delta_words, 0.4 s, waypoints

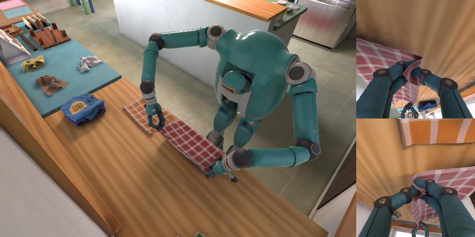R -111 895 733, 20 88 -43, 73 15 67, 0, tips 0 -2 142, 12 6 145, -12 6 145. L 138 896 470, -42 88 22, -69 -15 -71, 0, tips 0 2 141, 12 -5 144, -12 -6 145. Base. Camera 1761, 0 74 67, 100 0 0

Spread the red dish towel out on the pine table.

R left 33 down 4 near 32 tipnear 1 tipleft 1t500521487i500482490m500481490 L left 35 down 3 near 32 tipnear 1 tipleft 1 open 1t500481487i500517491m500518490
